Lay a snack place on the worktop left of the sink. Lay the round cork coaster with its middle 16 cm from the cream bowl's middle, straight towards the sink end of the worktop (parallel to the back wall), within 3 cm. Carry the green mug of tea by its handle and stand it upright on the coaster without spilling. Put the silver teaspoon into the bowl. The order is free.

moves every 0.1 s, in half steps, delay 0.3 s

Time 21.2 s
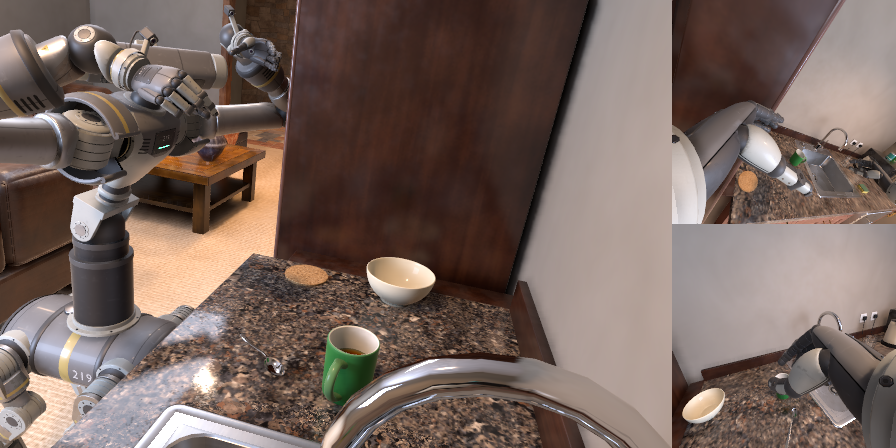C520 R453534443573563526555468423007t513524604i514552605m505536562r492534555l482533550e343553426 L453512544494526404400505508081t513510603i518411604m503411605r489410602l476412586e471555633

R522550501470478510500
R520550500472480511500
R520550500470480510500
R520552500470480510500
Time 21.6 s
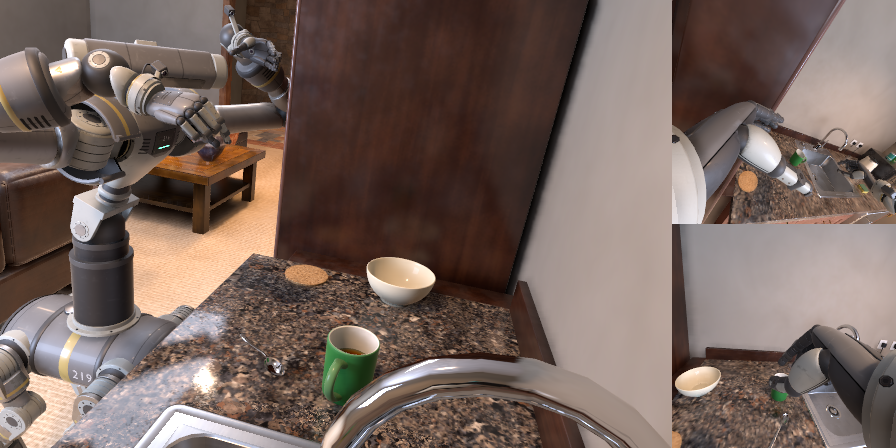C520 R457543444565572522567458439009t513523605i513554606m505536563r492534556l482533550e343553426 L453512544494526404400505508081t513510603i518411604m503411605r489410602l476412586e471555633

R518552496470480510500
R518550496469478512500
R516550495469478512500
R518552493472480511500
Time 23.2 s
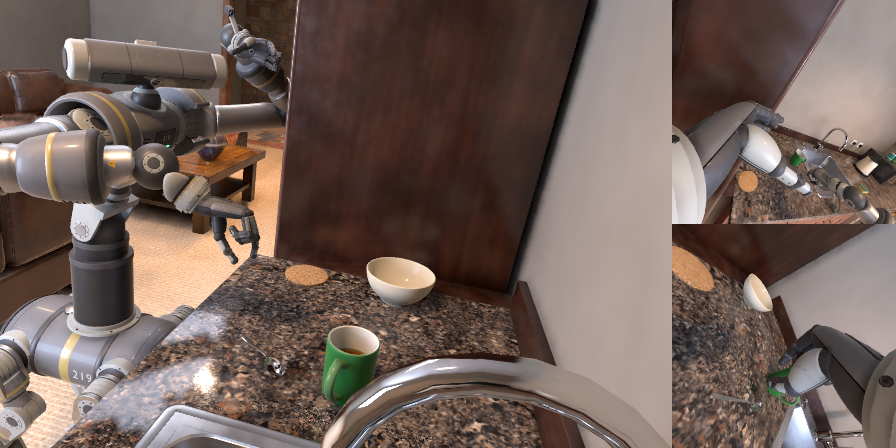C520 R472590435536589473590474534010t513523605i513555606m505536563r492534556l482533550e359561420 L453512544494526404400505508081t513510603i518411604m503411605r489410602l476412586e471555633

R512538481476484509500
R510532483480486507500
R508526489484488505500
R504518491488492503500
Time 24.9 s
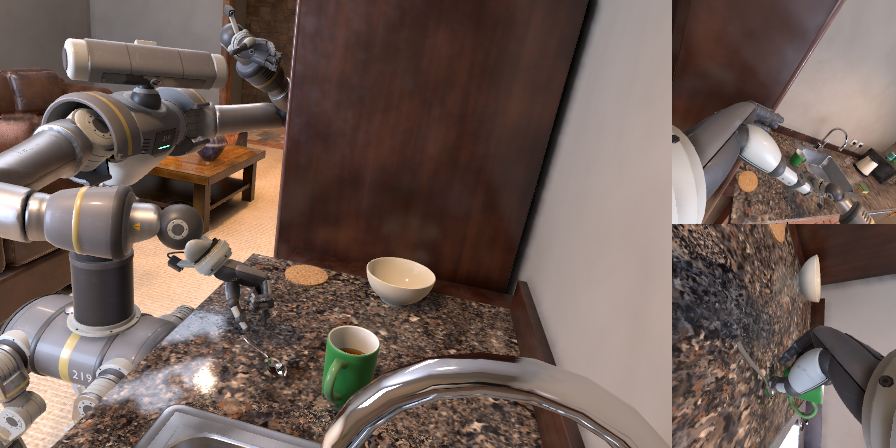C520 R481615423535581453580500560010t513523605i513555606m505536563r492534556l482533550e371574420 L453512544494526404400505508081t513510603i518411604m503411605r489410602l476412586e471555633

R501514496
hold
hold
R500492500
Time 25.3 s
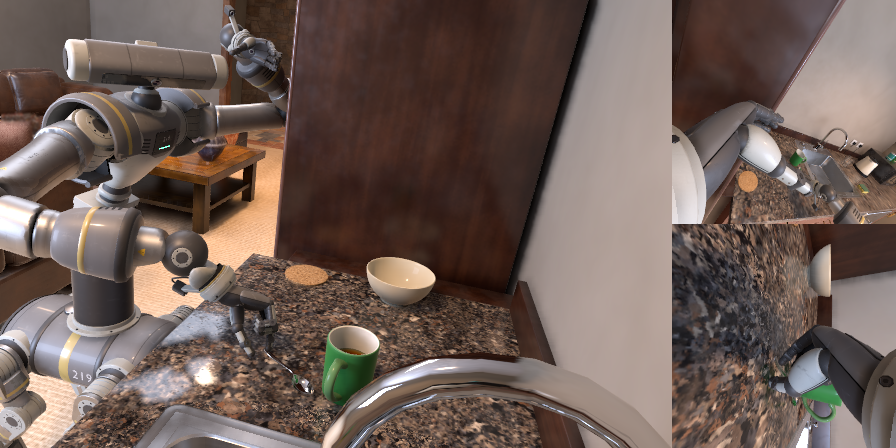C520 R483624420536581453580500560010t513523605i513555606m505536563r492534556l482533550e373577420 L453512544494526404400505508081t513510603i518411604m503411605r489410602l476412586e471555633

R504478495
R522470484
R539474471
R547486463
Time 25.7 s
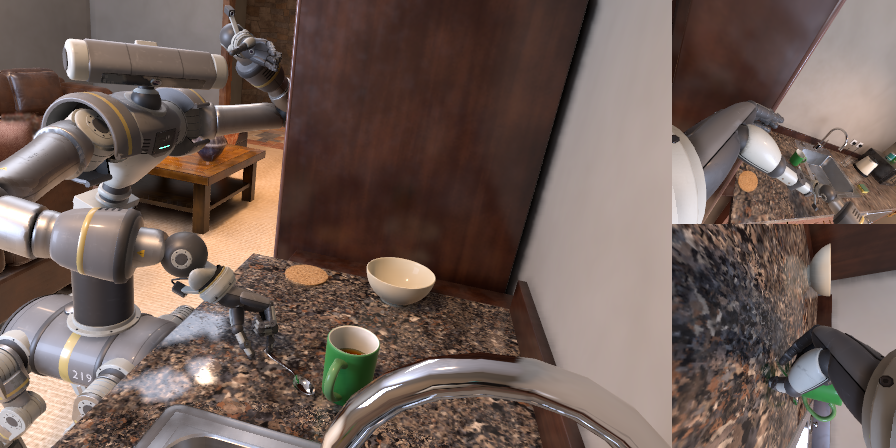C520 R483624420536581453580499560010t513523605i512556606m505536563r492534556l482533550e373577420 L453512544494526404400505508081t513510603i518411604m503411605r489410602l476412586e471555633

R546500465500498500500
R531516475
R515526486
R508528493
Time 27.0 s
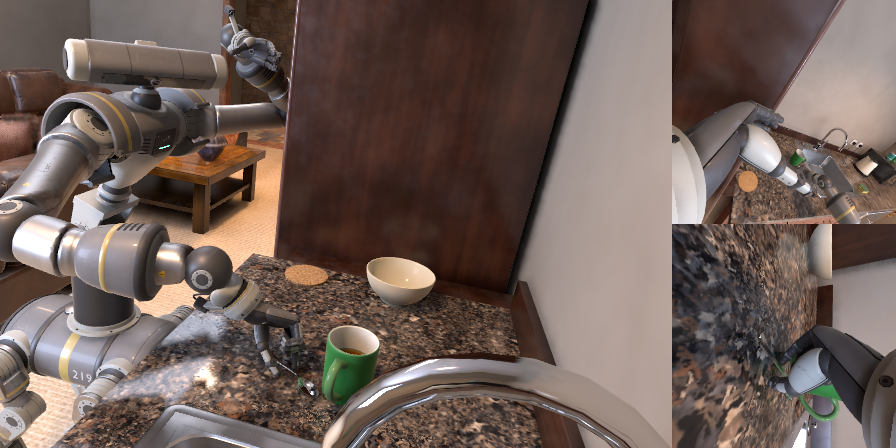C520 R495624410536581453580500561010t512523605i513555606m505536563r492534556l482533550e385584422 L453512544494526404400505508081t513510603i518411604m503411605r489410602l476412586e471555633

Rt500505499i501493499
R499502502t500506500i501494499
Rt501503499
Rt501508497i501491497m500500498r500500499l500500499
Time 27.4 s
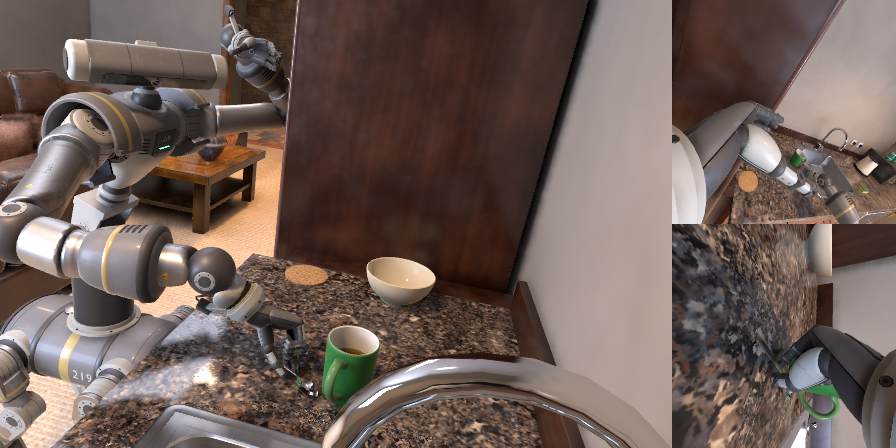C520 R497624409536581453580500560000t512530605i513548606m505536563r492534556l482533550e387585422 L453512544494526404400505508081t513510603i518411604m503411605r489410602l476412586e471555633

Rt501512495i502487495m500500497r500500497l500500498
Rt501513495i502487495
Ri502489495m500500497l501500498
Rt502506498i501493497r500500498l501500498
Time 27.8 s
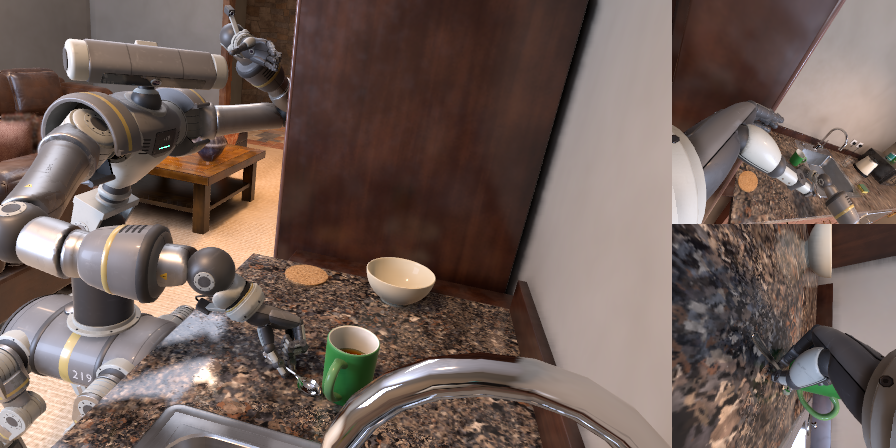C520 R496624409536581453580500560000t513531605i514546606m505536563r492534556l482533550e386585422 L453512544494526404400505508081t513510603i518411604m503411605r489410602l476412586e471555633

R501498498t503501500i501498499m500500497r500500498
R501488498r500500498l500500498
R502474501i500497499m500500498r500501498
R498458506l500501499
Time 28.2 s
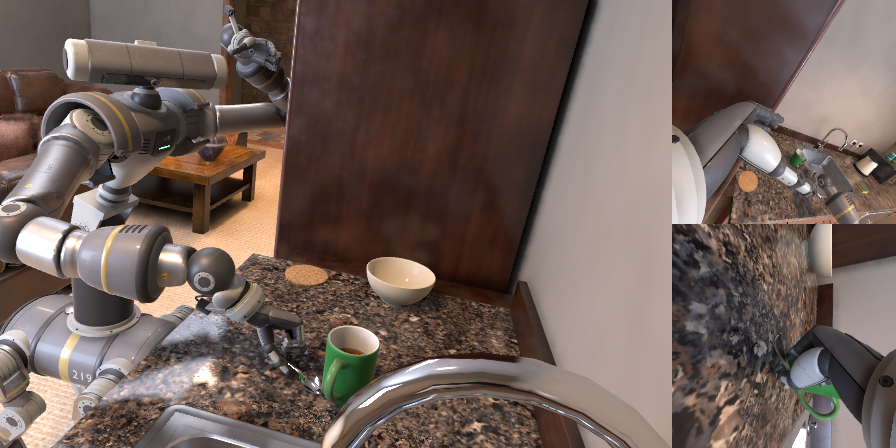C520 R496624409536581453580500561000t510536603i515539604m505536559r492534553l483533548e386585422 L453512544494526404400505508081t513510603i518411604m503411605r489410602l476412586e471555633

R494448508
R492442511t503504499
R491444516
R491450516e494478495
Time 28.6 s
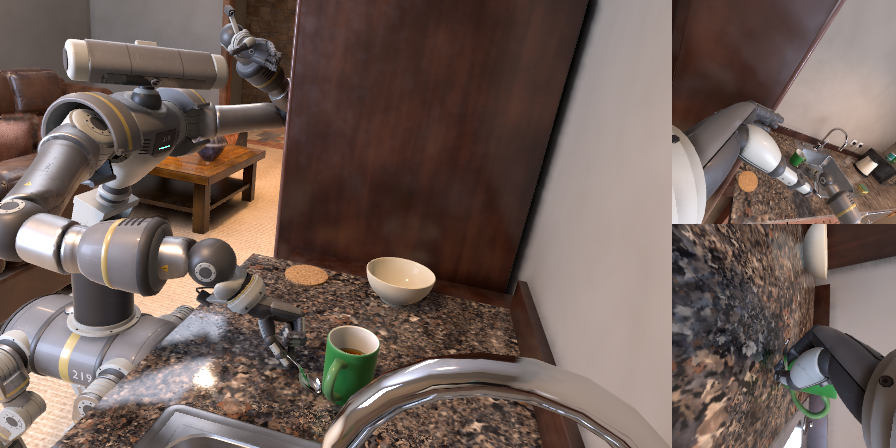C520 R496619410536581453580500561000t510534604i514542605m505536556r492535550l482533546e386583422 L453512544494526404400505508081t513510603i518411604m503411605r489410602l476412586e471555633

R492462511e495480496
R495480506
R499494502
hold
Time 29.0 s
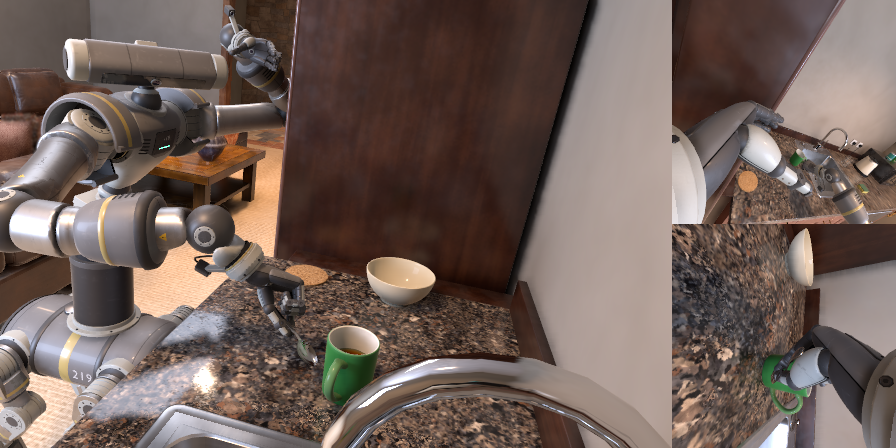C520 R495607413536581453580500561000t510534604i514541605m505536556r492535550l482534545e384579421 L453512544494526404400505508081t513510603i518411604m503411605r489410602l476412586e471555633

hold
R502496514
R507492528498500499500
R512488544497500498500
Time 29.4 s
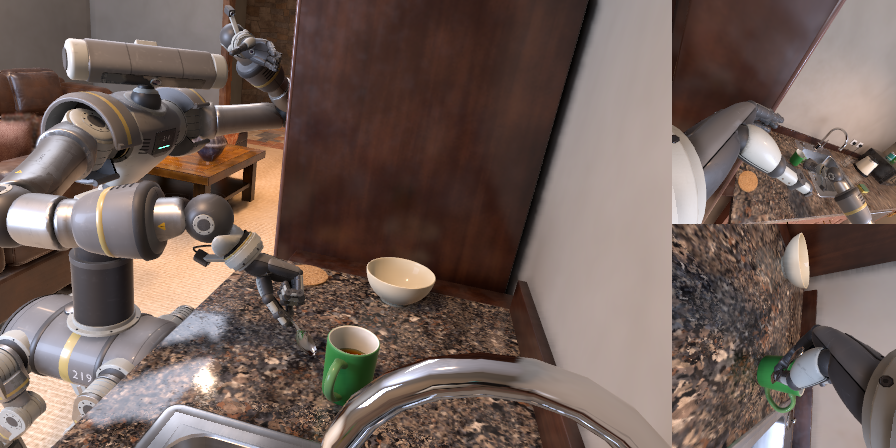C520 R494605413536581453580500561000t510534604i514541605m505536556r492535550l482534545e384578421 L453512544494526404400505508081t513510603i518411604m503411605r489410602l476412586e471555633

R515486556496500495500
R523484567496500495500
R533482577498500496500
R542484581498500496500
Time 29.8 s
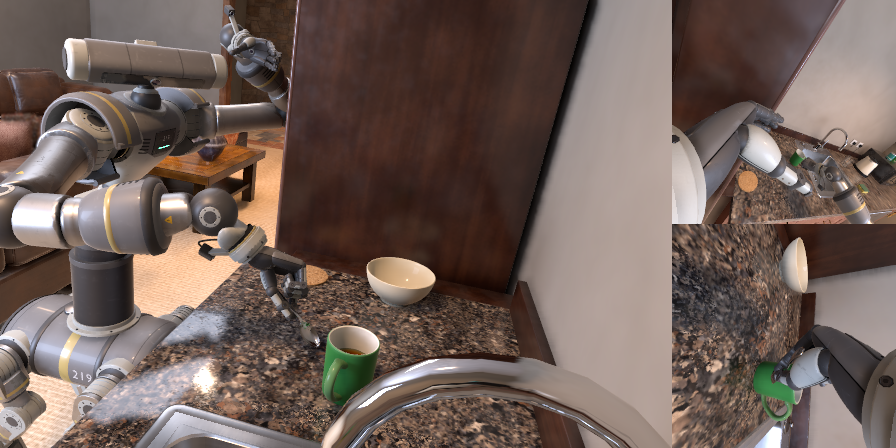C520 R495603419536580453580500560000t510534604i514541605m505536556r492535550l482534545e385578421 L453512544494526404400505508081t513510603i518411604m503411605r489410602l476412586e471555633

R549488581
R554490578498500499500
R560492574
R562494574e580506537
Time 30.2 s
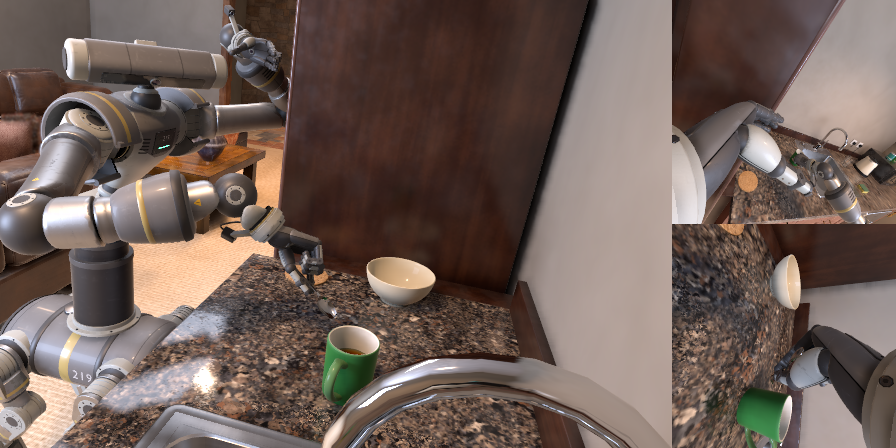C520 R502599435539578451580498560000t510534604i514541605m505536556r492535550l482534545e394581423 L453512544494526404400505508081t513510603i518411604m503411605r489410602l476412586e471555633

R561494575
R561494575
R562496574
R562494574
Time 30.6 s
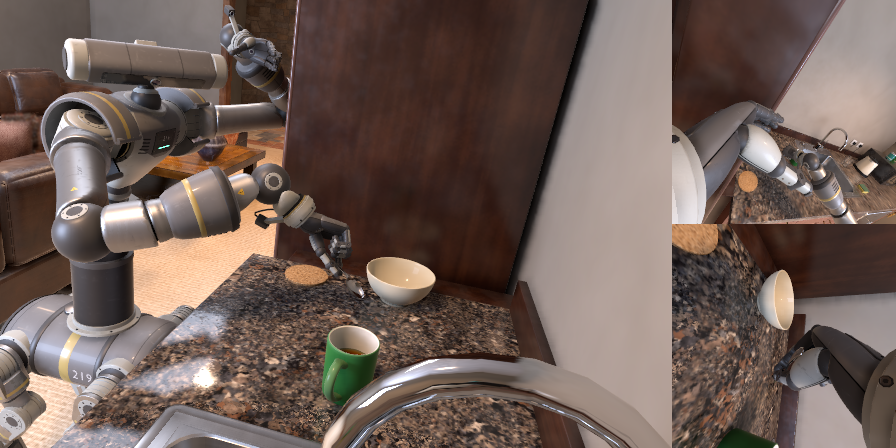C520 R515598451539577450580498560000t511534604i514541605m505536556r492535550l482534545e411584430 L453512544494526404400505508081t513510603i518411604m503411605r489410602l476412586e471555633

R562494574
R561494575
R561496573
R555514561502500501500
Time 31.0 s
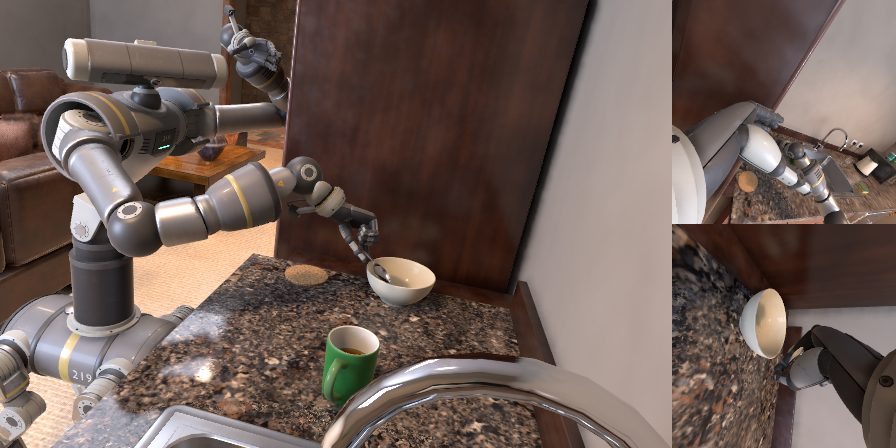C520 R527596466539577450580498560000t511534604i514541605m505536556r492535550l482534545e427585442 L453512544494526404400505508081t513510603i518411604m503411605r489410602l476412586e471555633

R545534543504500505500
R531550523504500505500
R518554509504500505500
R510552500504500505500
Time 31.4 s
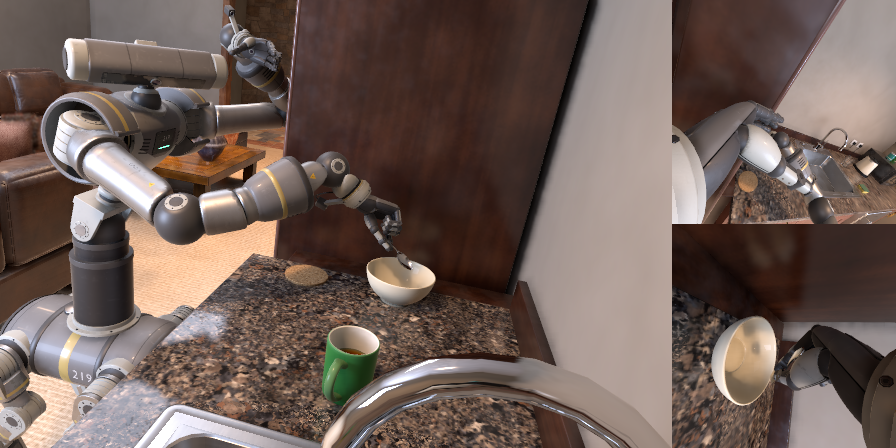C520 R542597483539578451580498560000t511534604i514541605m505536556r492535550l482534545e441584456 L453512544494526404400505508081t513510603i518411604m503411605r489410602l476412586e471555633

R506542499e499510504
R502532501
R500522500
R500512500
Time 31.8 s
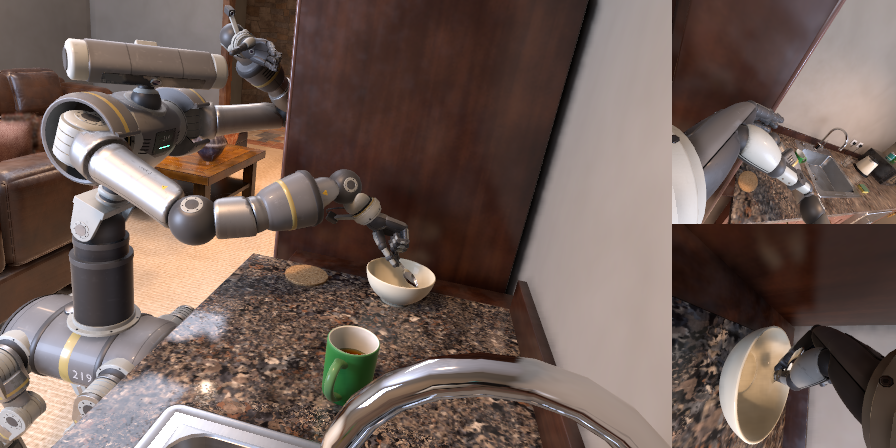C520 R546607486535581452580500560000t511534604i514541605m505536556r492535550l482534545e444587462 L453512544494526404400505508081t513510603i518411604m503411605r489410602l476412586e471555633

hold
hold
hold
Rt502501500i500500499m500500502r500500501l500500501
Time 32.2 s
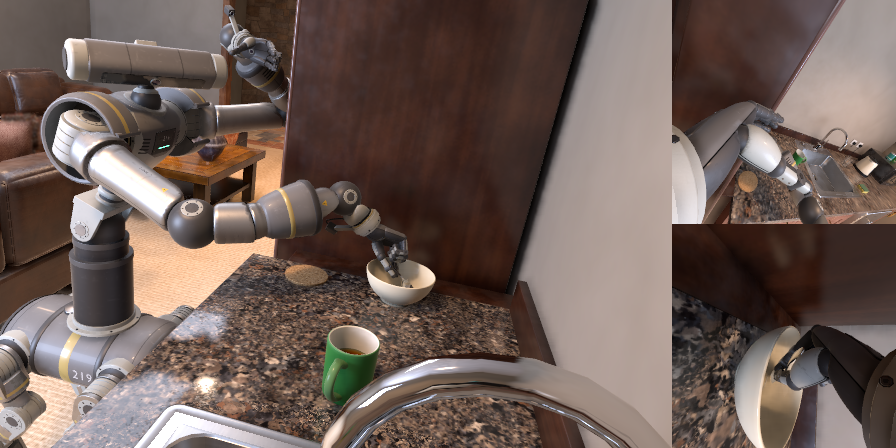C520 R547613486535581453580500560000t511534604i514541605m505536556r492535550l482534545e443589462 L453512544494526404400505508081t513510603i518411604m503411605r489410602l476412586e471555633

Rt502495500i499508500m500500504r500500502l500500502
Rt502491501i498512501m500500505l500500503
R500500500i499511501m500500504r500500502
hold
Rm500500501r500500502l500500501
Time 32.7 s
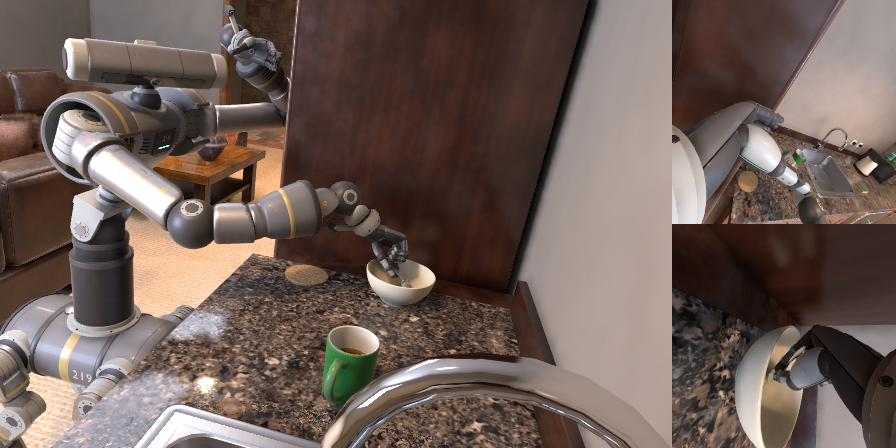C520 R547613486535581453580500560000t511533604i514542605m505536557r492535551l482534546e443589462 L453512544494526404400505508081t513510603i518411604m503411605r489410602l476412586e471555633

Rt500499500
hold
Rr500499501l500500501
hold
Rl500499501
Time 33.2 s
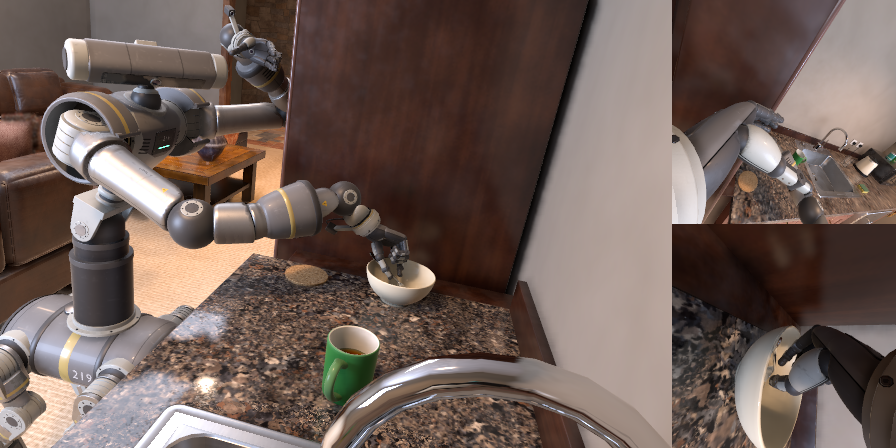C520 R547613486535581453580500560008t513524605i513554606m505536562r492534555l482534550e443589462 L453512544494526404400505508081t513510603i518411604m503411605r489410602l476412586e471555633

Rr500500501
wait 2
R500486500t500497500i499503500
R497470500t500494500i499506500
R490452503t500491500i500509500
R480446507t500490500i500511500
R453462520498498499500t500489500i500511500
R427488531497498498500t500489500i500511500
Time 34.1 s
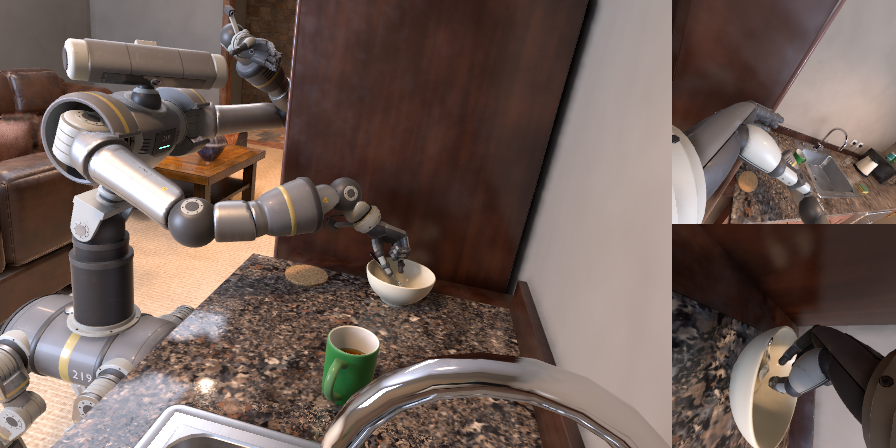C520 R547610486535581453580500560012t512522605i513557606m505536562r492534556l482533550e443587462 L453512544494526404400505508081t513510603i518411604m503411605r489410602l476412586e471555633

R412510534497498498500t500491500
R408518536497498498500e461524461
R408522536497498498500e465522467
R410522538497498498500e468524476
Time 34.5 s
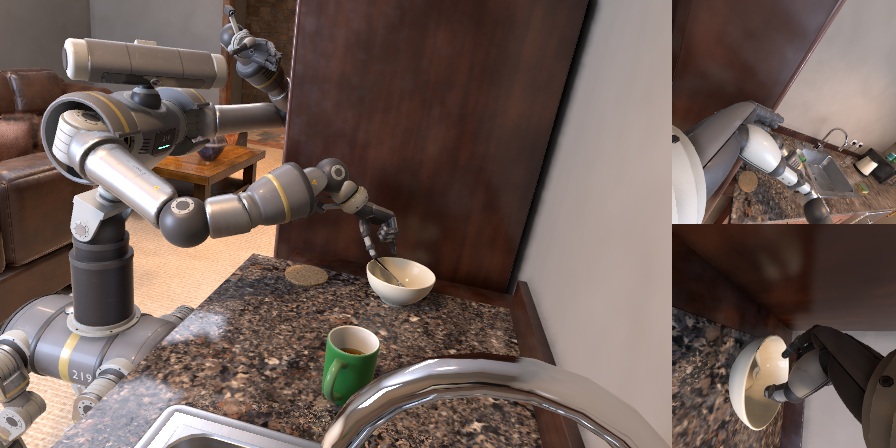C520 R537602491537580452579500561032t512509605i513570606m505536562r492534556l482533550e440587456 L453512544494526404400505508081t513510603i518411604m503411605r489410602l476412586e471555633

R409524539497498498500e472524481
R410522538497498498500
R415520534496498499500
R425518531496498499500
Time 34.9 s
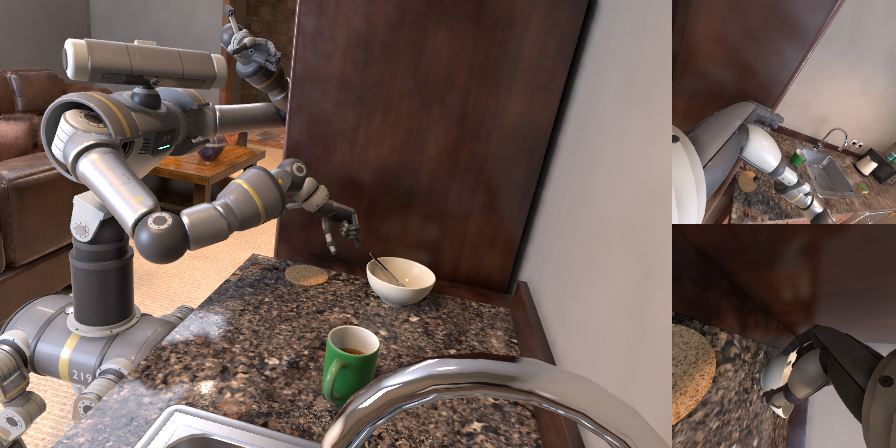C520 R517607498539578451578500562039t512504605i513574606m505536562r492534556l482533550e432593449 L453512544494526404400505508081t513510603i518411604m503411605r489410602l476412586e471555633

R435516527
R446512522498500499500
R460510517
R470508513
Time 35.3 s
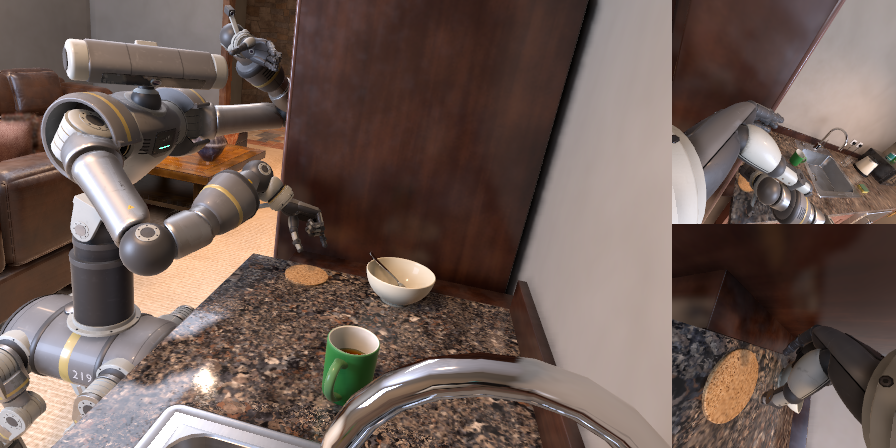C520 R498611506542576449577500564039t512503605i513574606m505536562r492534556l482533550e427598447 L453512544494526404400505508081t513510603i518411604m503411605r489410602l476412586e471555633

R484504508
hold
hold
hold
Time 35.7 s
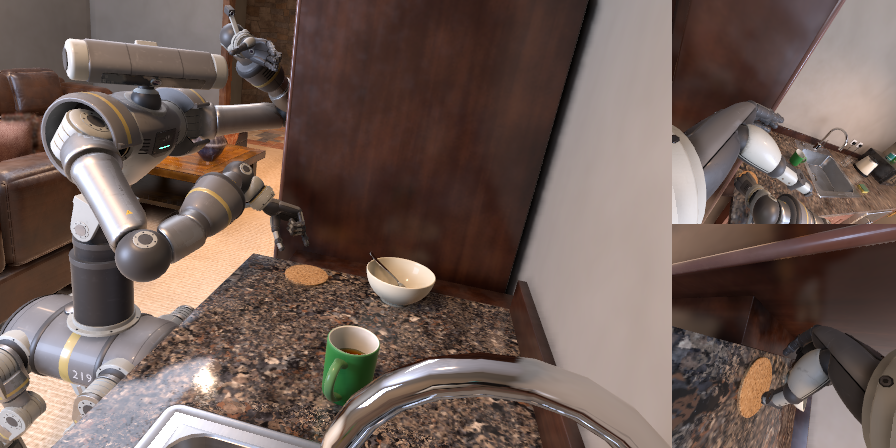C520 R489613510542575449577500564039t512503605i513574606m505536562r492534556l482533550e425601447 L453512544494526404400505508081t513510603i518411604m503411605r489410602l476412586e471555633

R501518498
R504536498
R505546496
R505542496e484510495
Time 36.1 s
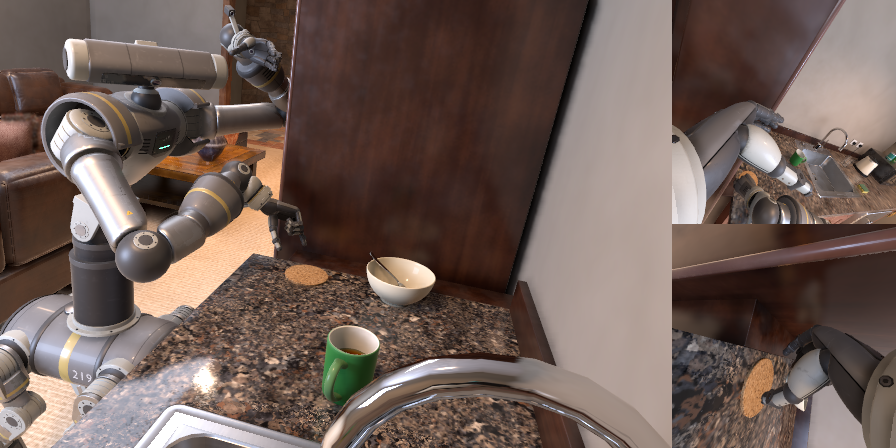C520 R488613510542575449577500564039t512503605i513574606m505536562r492534556l482533550e425601447 L453512544494526404400505508081t513510603i518411604m503411605r489410602l476412586e471555633

R507532490e486504492
R512520484
R519510472500498500500
R524502461500496500500
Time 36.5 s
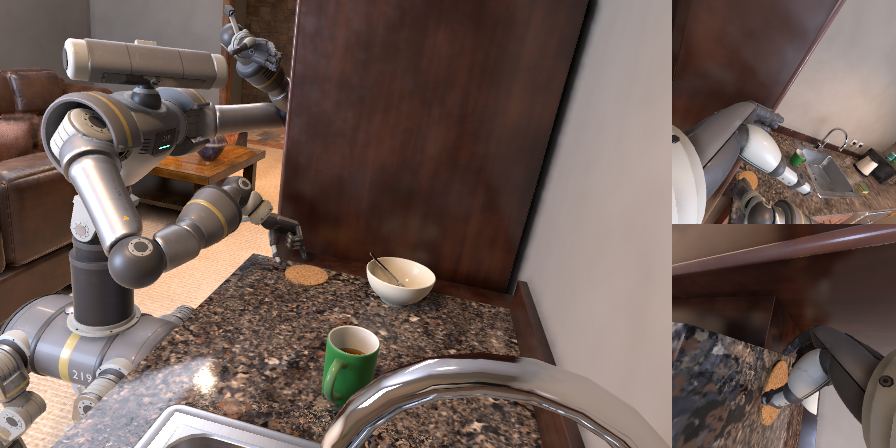C520 R489623509542575449577500564039t512503605i513574606m505536562r492534556l482533550e422604447 L453512544494526404400505508081t513510603i518411604m503411605r489410602l476412586e471555633

R530500450502496501500
R535500439503496502500t500505500i500495500r500500499
R537500433503494502500t501513500i501487500m500500498r500500497l501500498
R538500431503494502500t501519498i501481498m500500497
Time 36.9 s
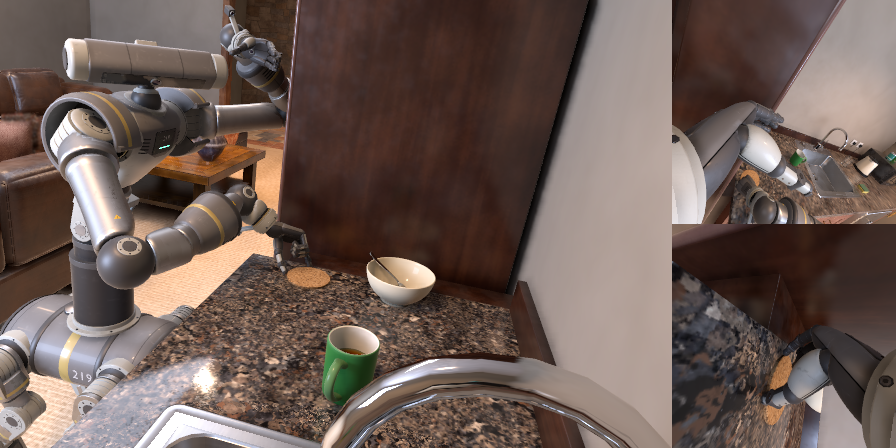C520 R494624503543575450576500565039t512503605i513574606m505536562r492534556l482533550e419603443 L453512544494526404400505508081t513510603i518411604m503411605r489410602l476412586e471555633

R540500433505494504500t501512499i501490499l501501498
R543500432505494504500t500501500i500501500m500500497r500500498l501500498
R545500433505494504500t500490501i499510501m500500502r500500502l500500502
R545500433504496505500t500485500i499514500m500500504r500500502l500500502
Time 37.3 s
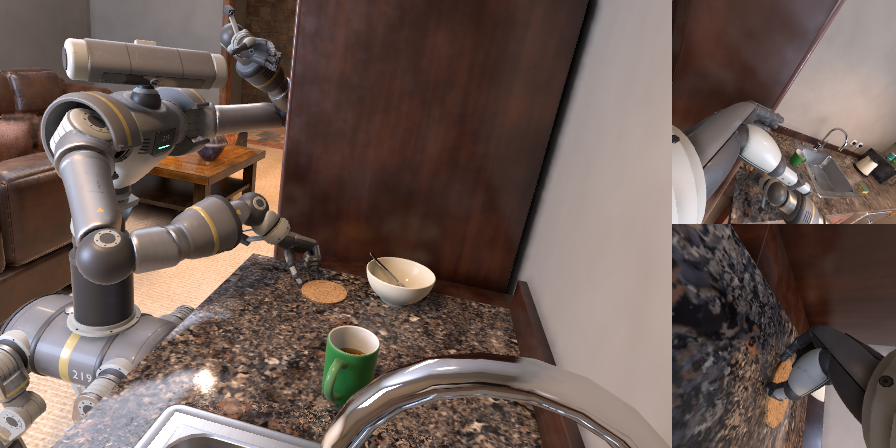C520 R502624488543577453573500568017t513518604i513559605m505536560r492534553l482533549e413598437 L453512544494526404400505508081t513510603i518411604m503411605r489410602l476412586e471555633

R545500433504496505500t500483499i499516499e506474492
R546500435505494504500i500513499r500500501l500500501
R547500437506494505500t500496500i500503500
R547498440505496506500t500502501i500497501
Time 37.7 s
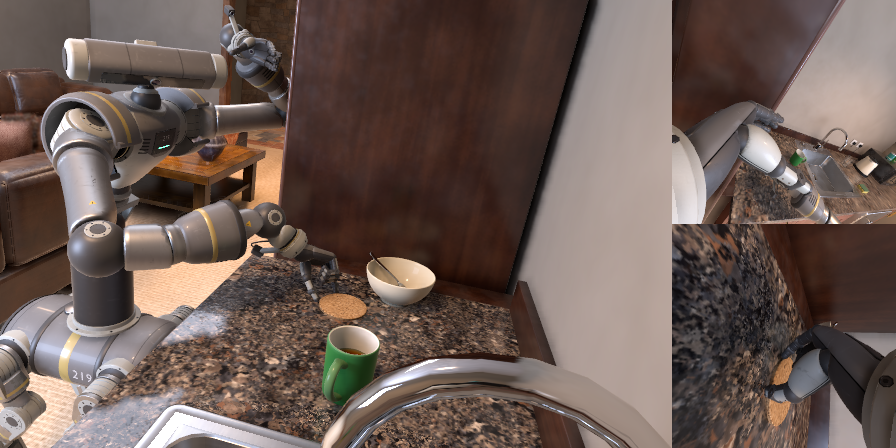C520 R512624474542580458571500571032t512509604i512571605m505536562r492534554l482533549e412593434 L453512544494526404400505508081t513510603i518411604m503411605r489410602l476412586e471555633

R548500446505496506500
R546500452507496508500
R540500460507496508500
R535500469505498506500
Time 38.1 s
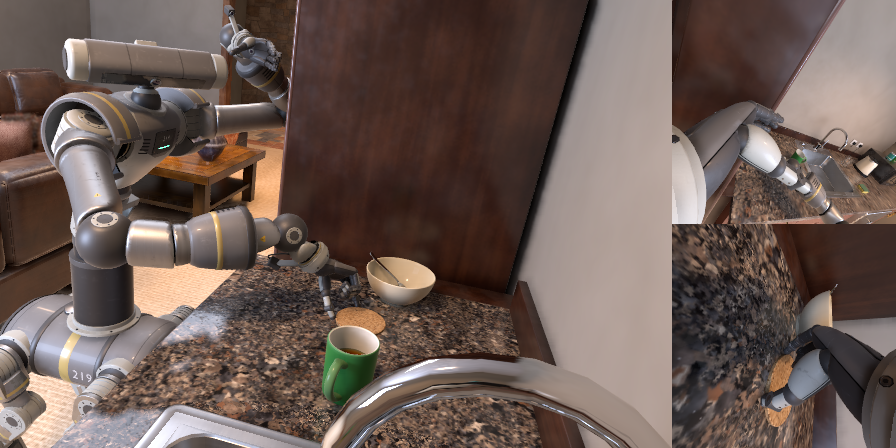C520 R522624460540584462568500573042t512502604i512576605m505536563r492534555l482533550e415589434 L453512544494526404400505508081t513510603i518411604m503411605r489410602l476412586e471555633

R527500477504498505500
R519500484t501502500
R510502490502500501500
R504502498
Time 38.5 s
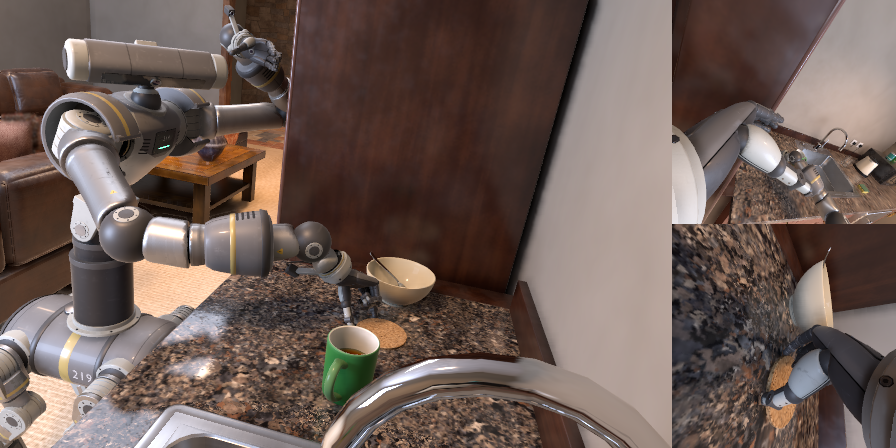C520 R530624452536587468566500575040t512503605i512575606m505536563r492534555l482533550e423587438 L453512544494526404400505508081t513510603i518411604m503411605r489410602l476412586e471555633

hold
hold
R493484500503502500500 L500500503
R484468498507504500500t501501499 L499500504
R477464488513506502500 L497498508
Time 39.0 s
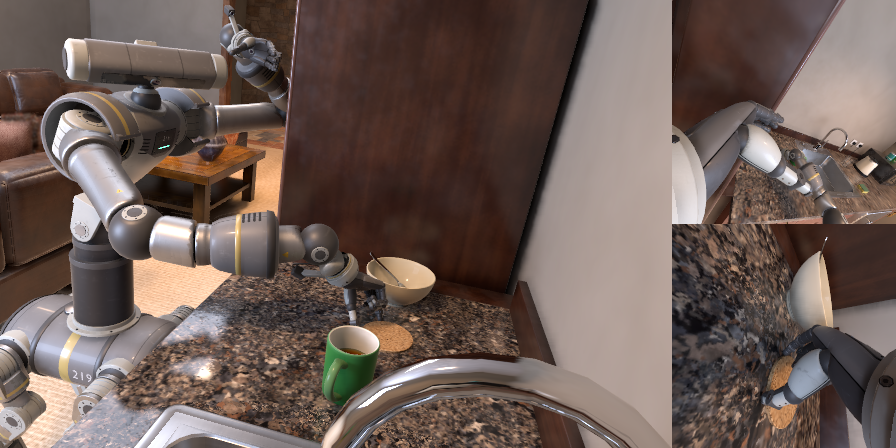C520 R532624451535588469566500575040t512503605i512575606m505536563r492534555l482533550e426587441 L453512544494526404400505508081t513510603i518411604m503411605r489410602l476412586e471555633

R472470474522510504500t500499500 L499498512
R467474463529516504500 L501500516
R464472458531518505500 L500500517
R464470458532518507500e463486475 L497498520
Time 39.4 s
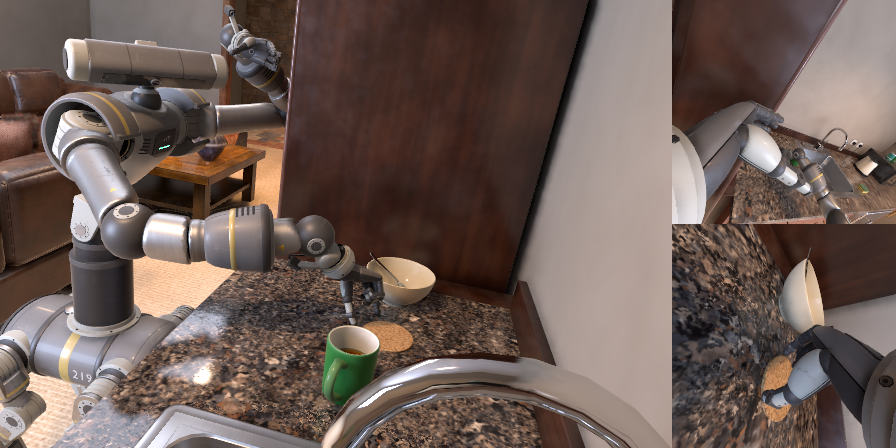C520 R529619450534590472568497573038t513505604i512575606m505536563r492534555l482533550e423585438 L453512545494526404400505508081t513510603i518411604m503411605r489410602l476412586e471555634

R464468458534516505500 L497498525
R464468458532516504500 L498498526
R463470455532518507500 L500498527
R463468455532518507500 L499498529
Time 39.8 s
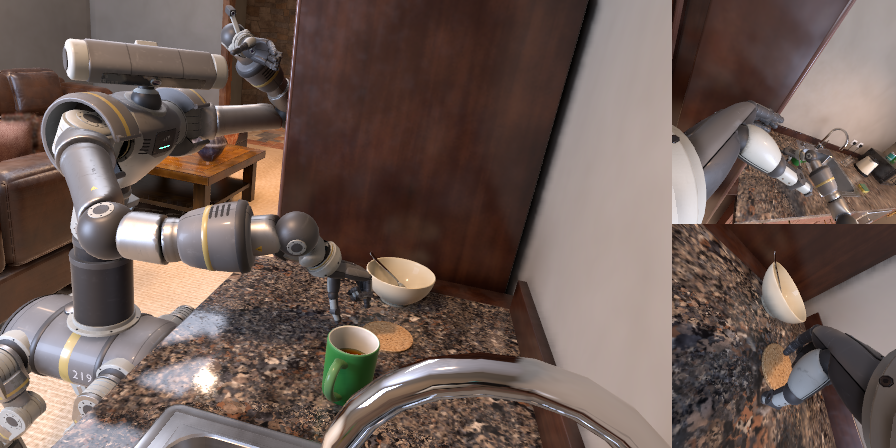C520 R521613442528596490577484562039t513504604i512575606m505536563r492534555l482533550e416584432 L453511549494526404400505508081t513510603i518411604m503411605r489410602l476412586e469556637

R465468457532518504500 L499498532
R466468455532518504500 L498498533
R466466455532516507500 L498498533
R466466452532516507500 L498498533
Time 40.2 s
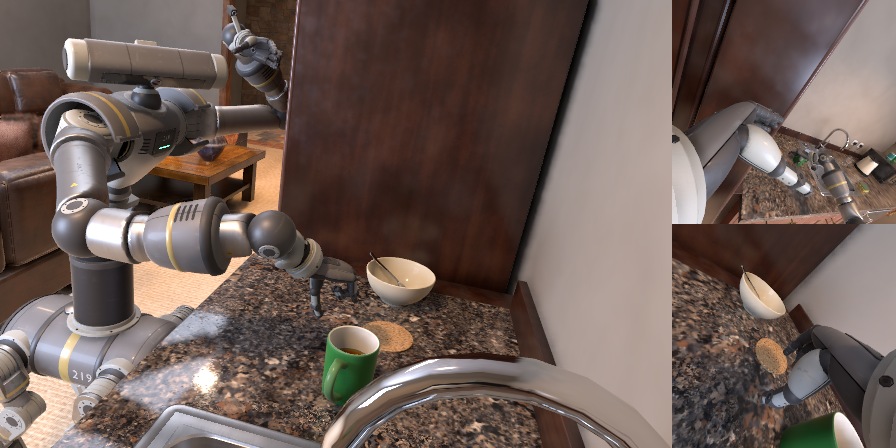C520 R514607434524597508584475548039t513504604i512575606m505536563r492534555l482533550e408582428 L453511554494526404400505508081t513510603i518411604m503411605r489410602l476412586e466558642

R467466453532518504500 L498498533
R466466452532518504500 L497498530
R466466452532518507500 L497496530
R467466451532518507500 L499498529
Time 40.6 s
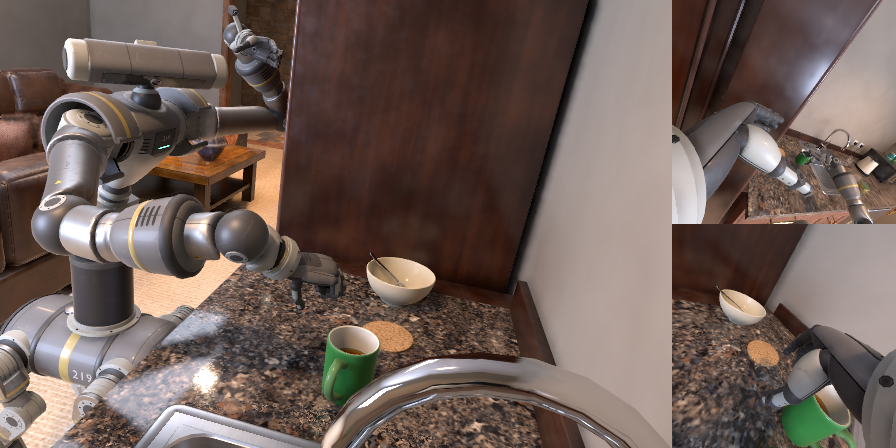C520 R505599424523592531591468527039t513504604i512575606m505536563r492534555l482533550e403580426 L452510563494526404400505508081t513510603i518411604m503411605r489410602l476412586e463561648

R467464451534516505500 L499498529
R467464451532516504500e488482493 L498498526
R468464449531518505500e488482493 L499498524
R470466450531518505500e494486495 L498498523
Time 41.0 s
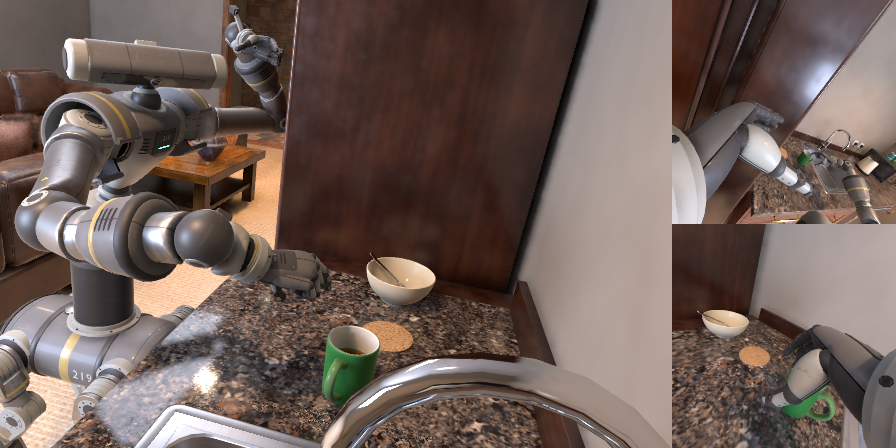C520 R499592415525585547594468508039t513504604i512575606m505536563r492534555l482533550e398579424 L452510569494526404400505508081t513510603i518411604m503411605r489410602l476412586e459564652

R473472453529516504500e497488498 L500500520
R474472458525514503500 L500500517
R476476465522512504500 L498498513
R483482472518508503500 L498498509
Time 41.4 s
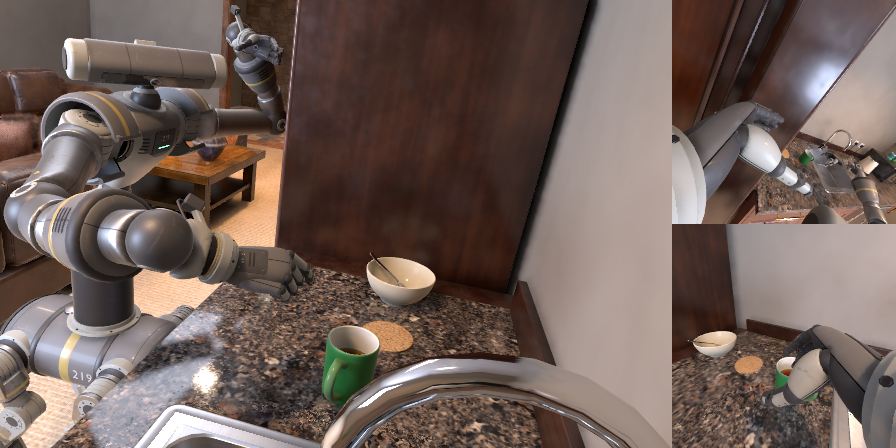C520 R492583404529572563595472488039t513504604i512575606m505536563r492534555l482533550e396575423 L451509574494526404400505508081t513510603i518411604m503411605r489410602l476412586e457566655

R490488480512506504500 L502500504
R496494489506504502500
L499500502
hold
